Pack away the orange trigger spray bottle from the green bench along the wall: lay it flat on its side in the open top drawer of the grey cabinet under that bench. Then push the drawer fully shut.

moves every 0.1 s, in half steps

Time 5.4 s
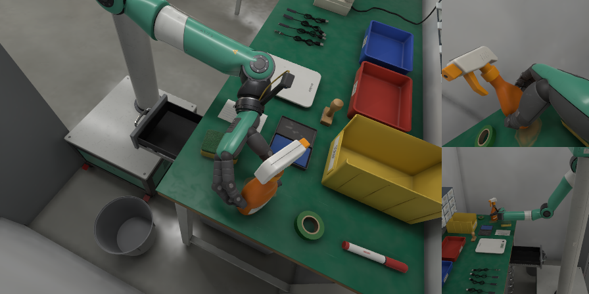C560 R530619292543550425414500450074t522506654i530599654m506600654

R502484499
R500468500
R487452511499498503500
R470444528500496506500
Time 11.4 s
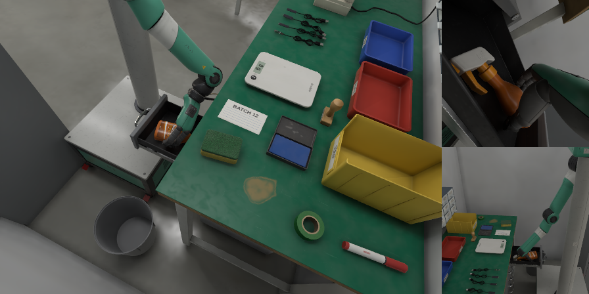C560 R474700377446584499482487402090t522498654i530608655m506608654

Rt500499500m500507500
R500498500t499500500i500505500m500505500
R498484501t500501499
R496468501t500502499
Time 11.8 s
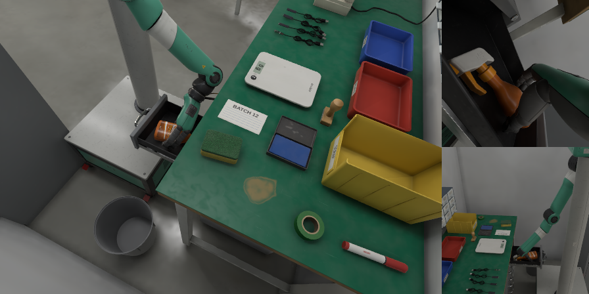C560 R474698377446584499482487402101t522496654i530618655m506617654

R490456502501500497500t500502500
R487448500503498497500
R482444498506496498500
R475450490512494493500
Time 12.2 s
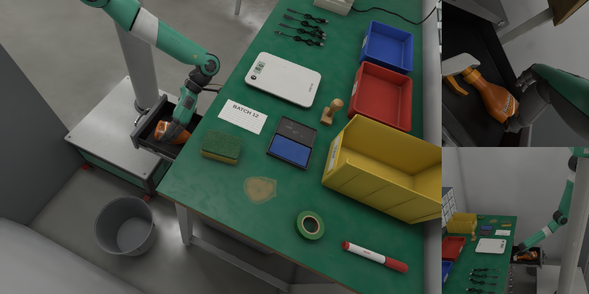C560 R472687377448586500483490402100t522498653i530618655m506618654

R463462479521490486500
R454474472525486480500
R455482469526486478500
R455488469526486478500
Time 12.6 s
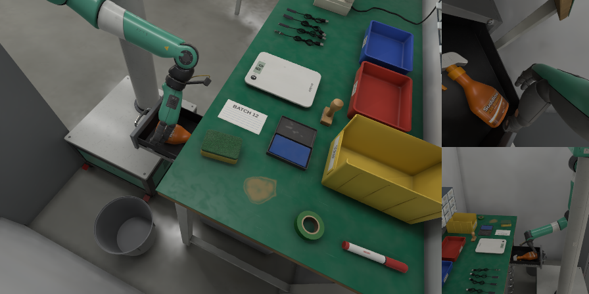C560 R464681372460591512492510401100t522498653i530618655m506618654

R456494471524484479500
R454500474524484479500
R453504475523486477500
R453506476521486475500
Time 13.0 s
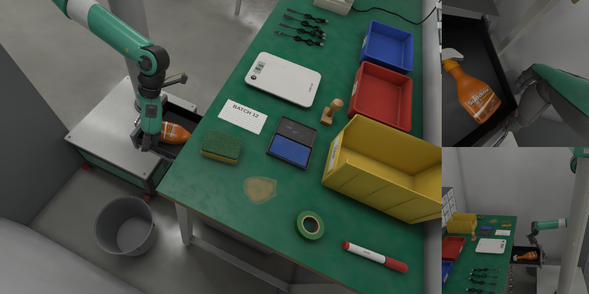C560 R455681367474593527507530405100t522498653i530618655m506618654

R452510479519486476500
R453514481518486474500
R455516480516486475500
R453518483515486476500
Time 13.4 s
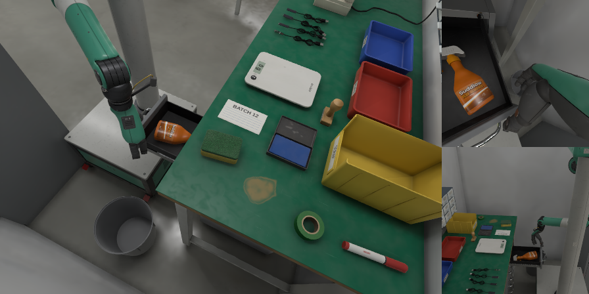C560 R445684363488591540524541412100t522498653i530618655m506618654

R452524485512486474500
R452526490509488471500
R449526495506488470500
R449524501504488469500
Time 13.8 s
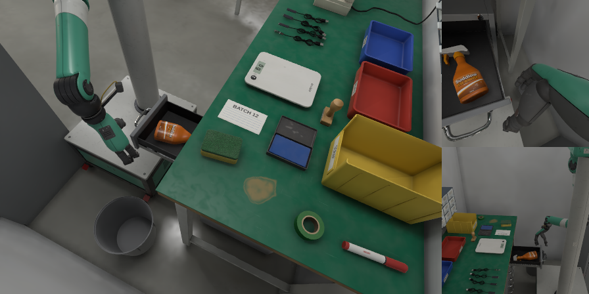C560 R435689361505588546541541419100t522498653i530618655m506618654

R449520512499488468500
R448516521495490470500
R449514529492492471500
R453512536490494472500
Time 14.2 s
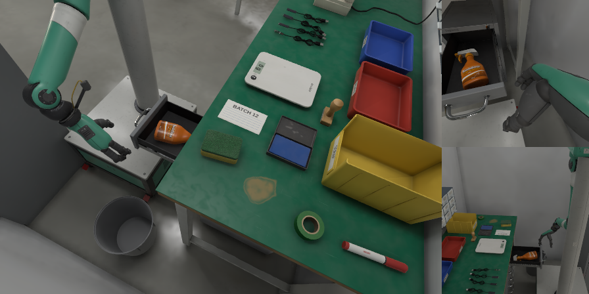C560 R425693365523587544556526421100t522498653i530618655m506618654

R460510542487494471500
R466508546485494471500
R477508549485494469500
R490510550485494469500
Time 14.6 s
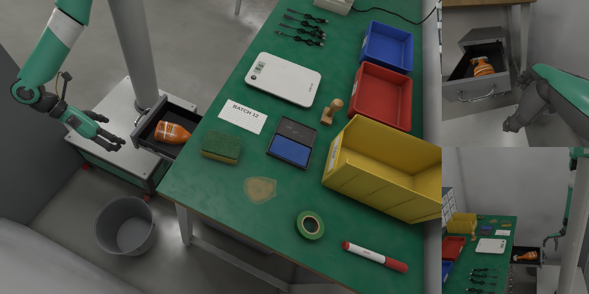C560 R419694374543583534561501421100t522498653i530618655m506618654

R501508544486492473500
R510506539488492479500
R511504530490494484500
R507502521494494489500
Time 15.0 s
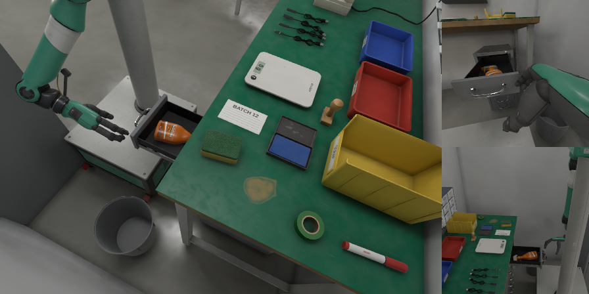C560 R421695382557578526562481424100t522498653i530618655m506618654

R507502512498496494500
R502500506501498497500
R501500502502498499500
hold
